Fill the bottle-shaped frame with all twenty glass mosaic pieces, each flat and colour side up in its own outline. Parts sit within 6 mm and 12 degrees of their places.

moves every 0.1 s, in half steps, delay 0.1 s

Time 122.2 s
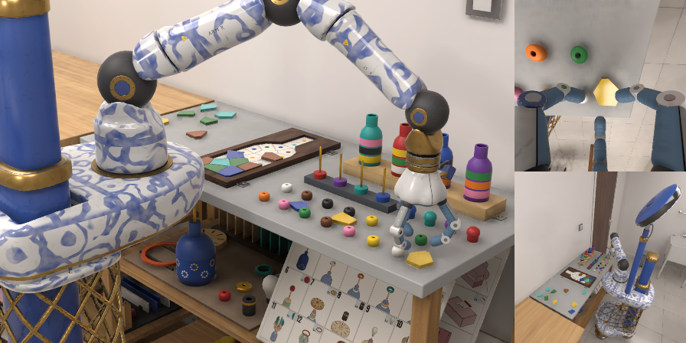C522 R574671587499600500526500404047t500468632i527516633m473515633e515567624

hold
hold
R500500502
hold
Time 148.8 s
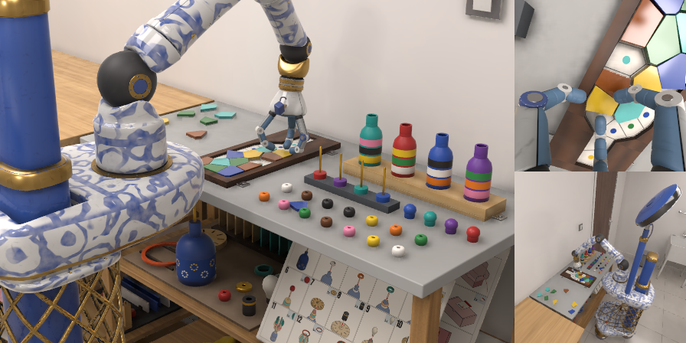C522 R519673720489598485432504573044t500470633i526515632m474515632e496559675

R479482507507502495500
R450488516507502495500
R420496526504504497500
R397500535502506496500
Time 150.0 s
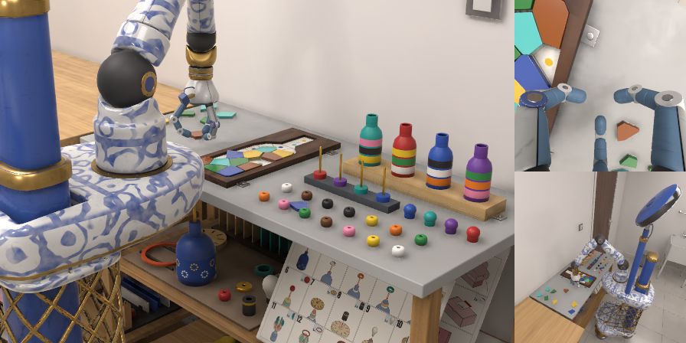C522 R464671739497600494440503580044t500470633i526515632m474515632e466548688

R380506539504506499500
R382508541504506497500
R382508539504506497500
R390508536504504499500
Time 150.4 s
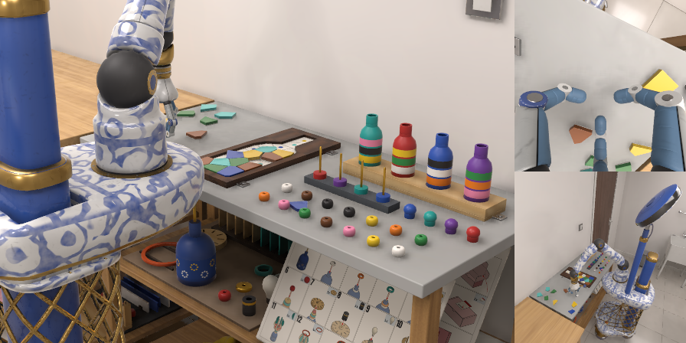C522 R439672749499600497444502583044t500470633i526515632m474515632e451551695

R405508532504504499500
R437506522
R466502512502502500500
R487500504
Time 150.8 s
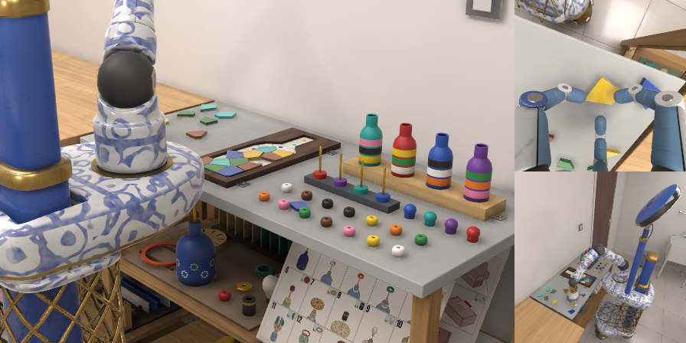C522 R419673755501600499446501584044t500470633i526515632m474515632e439555700

hold
hold
hold
hold
R501506496t500498501i503502501m497501501
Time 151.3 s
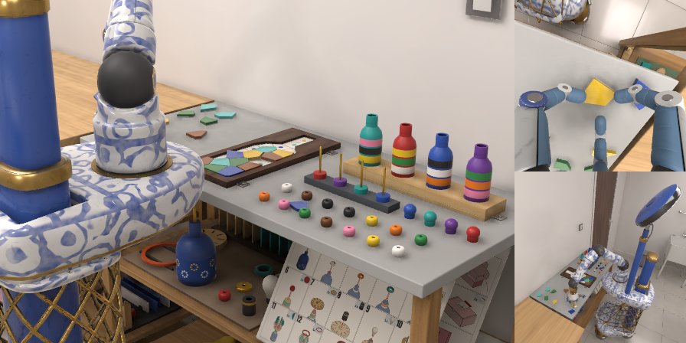C522 R417674756500600500447501585044t500470633i526515632m474515632e438556700

R501514492502498500500
R501520494
R500520498t500499500
R500518500
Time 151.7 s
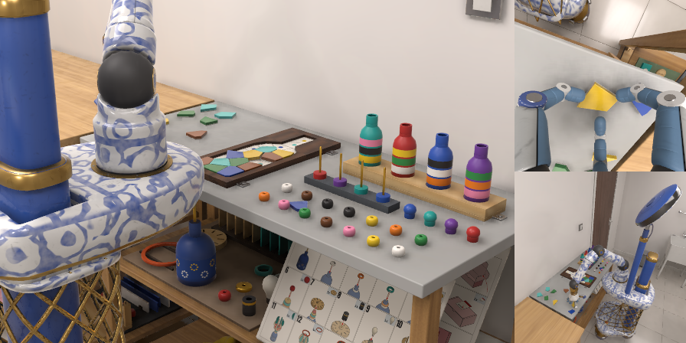C522 R417677755500600500446500584049t500468633i528516633m472516633e438556700

R500512498
R500506498
hold
hold
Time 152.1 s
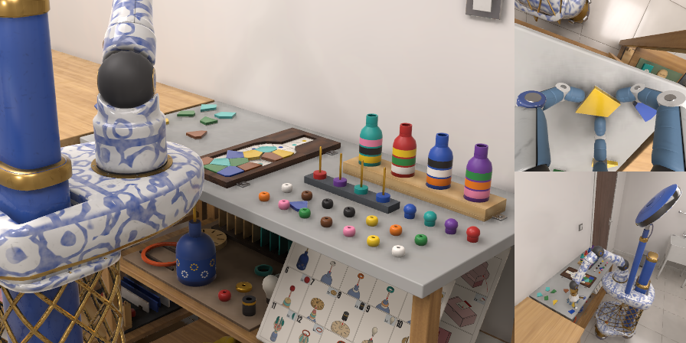C522 R417679755500600500446500584049t500468633i528517633m472516633e438558701

hold
R500500500t500505499i496497499m504498499
hold
R500502500
Rt500501500i495498500m504498500
Rt500505500i496498500m504498500
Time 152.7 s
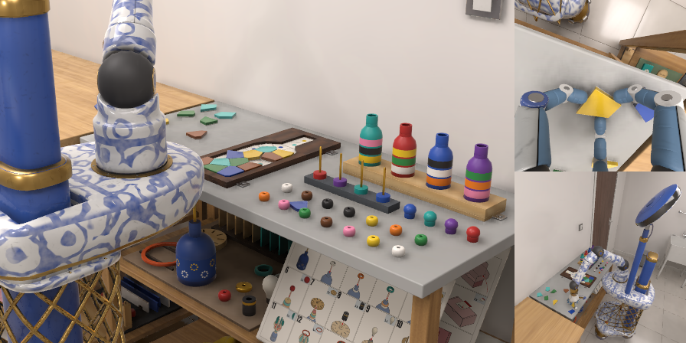C522 R417679755500600500446500584041t500472632i525514633m475514632e438558702

Rt500502500i498499500m499500500
Rt500503499i498499498m502499498
Ri497498498m504498498
R500494500i498499498m504498498
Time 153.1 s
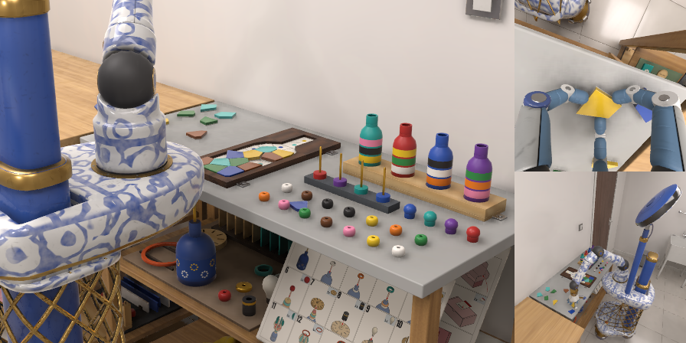C522 R417679755500600500446500584039t500473633i523513633m475514632e438558702

R500486500m503498499
R500482500
R502478500500502500500
R508468499500506500500
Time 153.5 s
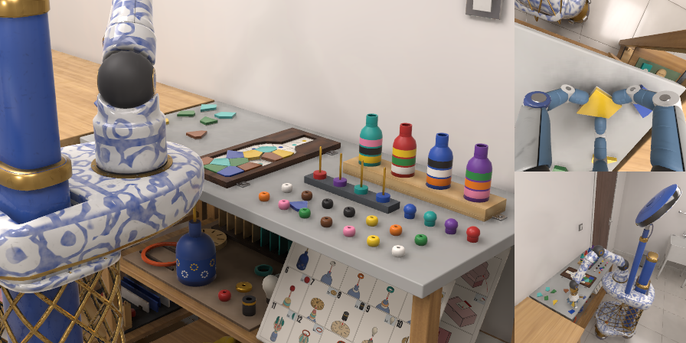C522 R417677755500600501446500584038t500474633i523513632m476514632e438557701

R520458499502512500500
R549466498502532500500
R579482498502556502500
R603496497502572502500
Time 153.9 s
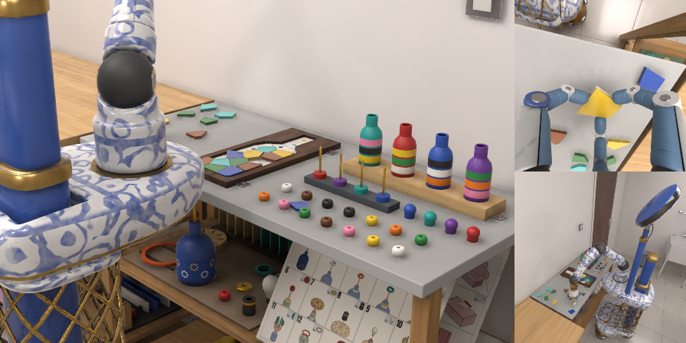C522 R425670755500600502462498592038t500474633i523513632m476514632e440552697

R618498495502580500500
R622500494502586500500i497499499
R622500495502586502500t500503499m503498499
R624500496500586502500
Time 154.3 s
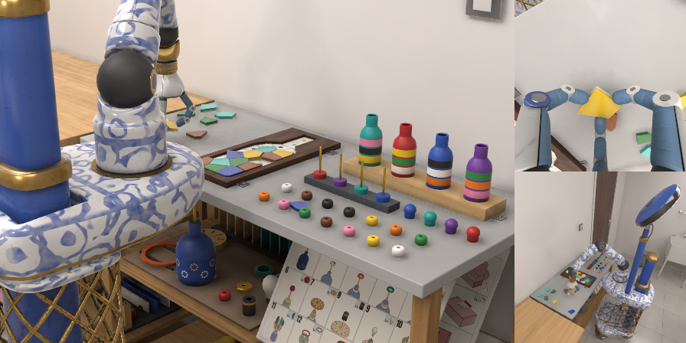C522 R450670753500600503522497598038t500474633i523514632m476514632e447549694

R624500496502586502500
R622500495502584502500
R622500495502584502500
R622500495502586502500
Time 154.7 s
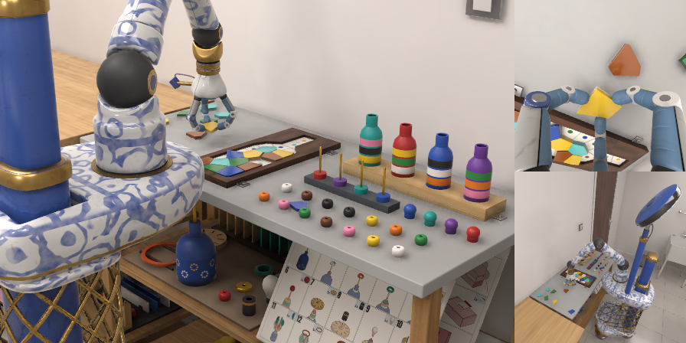C522 R476670752500600504576497565038t500474633i523514632m476514633e456550694

R622502495502586502500
R624504496501584504500
R624508496503584504500
R624510496504586502500
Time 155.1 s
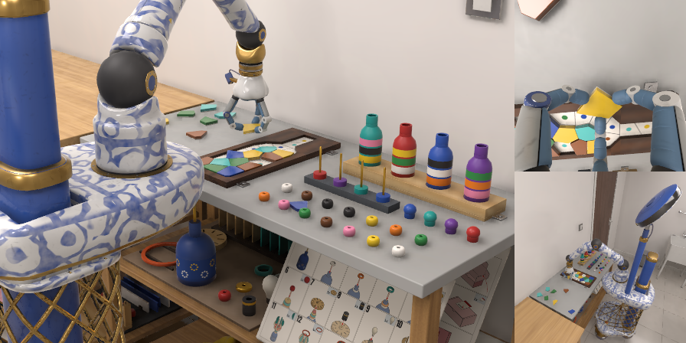C522 R503670751500600505600500507038t500474633i523514632m476514633e465556695

R620510495502584502500
R609512496501576504500m504498498
R597510496504566502500
R565506496502546500500
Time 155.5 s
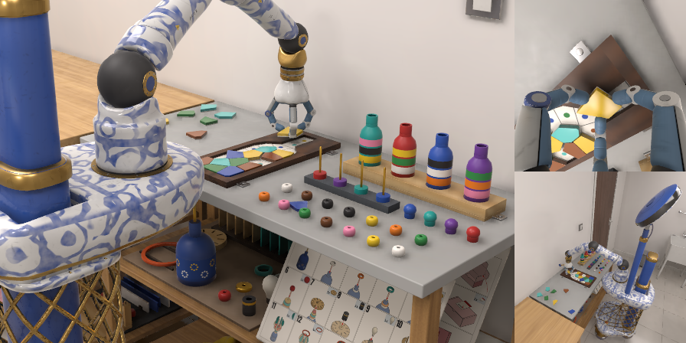C522 R527673750500600506586503449038t500474633i523514632m476514632e476567697

R533504498502524500500
R512502500500508500500
hold
hold
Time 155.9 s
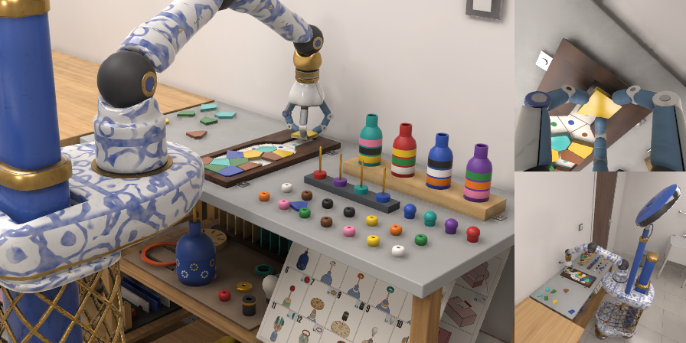C522 R534674749500600506576504435038t500474633i523514632m476514632e480572698

hold
R496498503502498498500
R493500507504498497500
R495504505
R500508502
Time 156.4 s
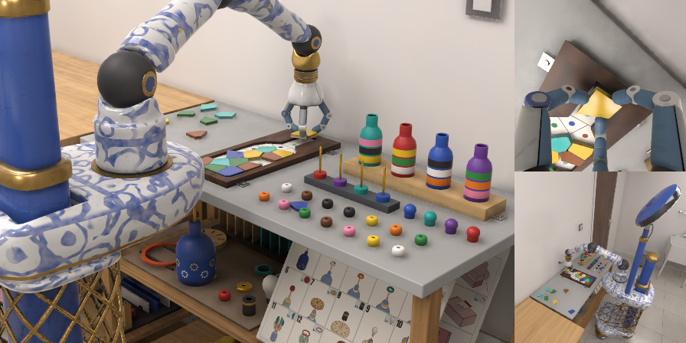C522 R534674750502600508577504436038t500474633i523514632m476514632e479571698

R500510500
R500508500
hold
hold
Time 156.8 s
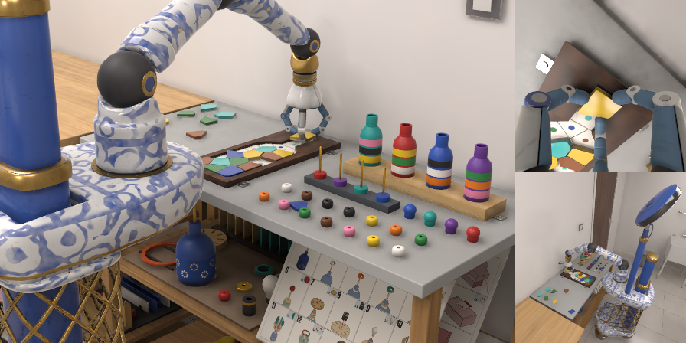C522 R533676751502600508577504436038t500474633i523514632m476514632e479572698

hold
R500500498
R502500496
hold
hold
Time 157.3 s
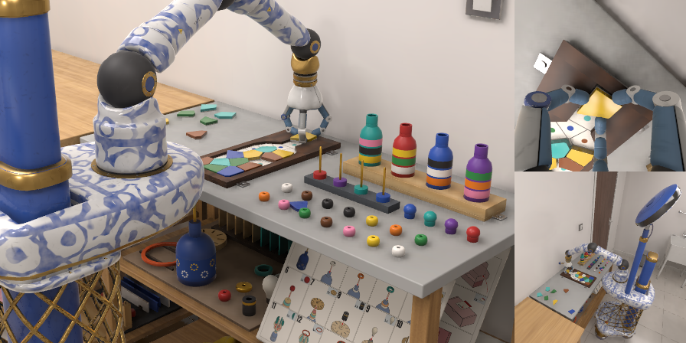C522 R534676750502600508577504436038t500474633i523514632m476514632e480572698

hold
R500500500t500501499i499499500m502499499
Rt500499500i499500500m501500500
Ri501501500m499500500
Rt500498500i501501500m498501500
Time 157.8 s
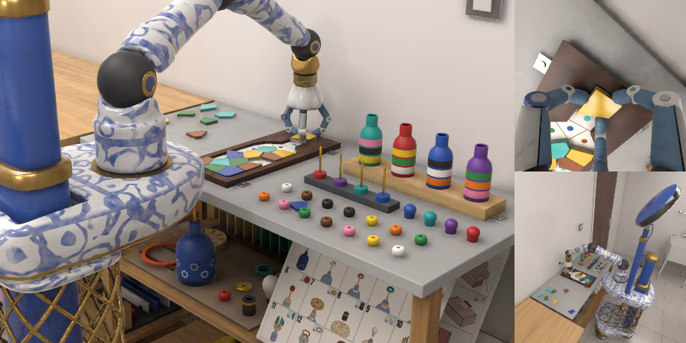C522 R534676750502600508577504436039t500474633i524514633m476515632e480572698

Rt500498500i502501500m498501500
Rt500497500i502501500m498501500
R500500502t500497500i502501500
R499500506
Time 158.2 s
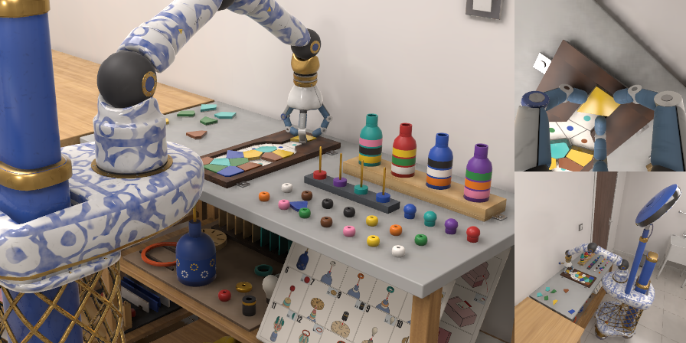C522 R534676750502600508577504436043t500471633i525515633m474516633e480572698

R499500508
R499498506
R500492502
R500484500
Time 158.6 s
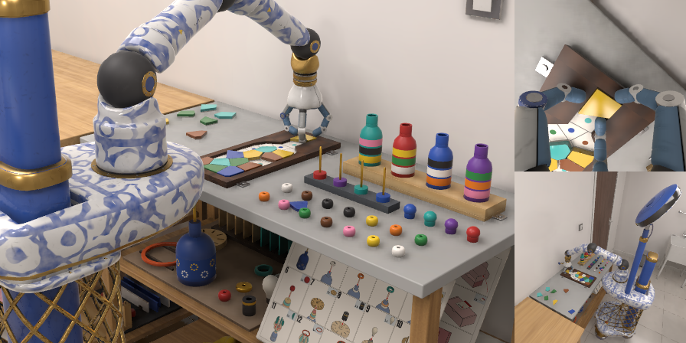C522 R534676752502600508577504436046t500469633i526516633m473516633e480573699

R500478498
R500476498
R500482500
hold
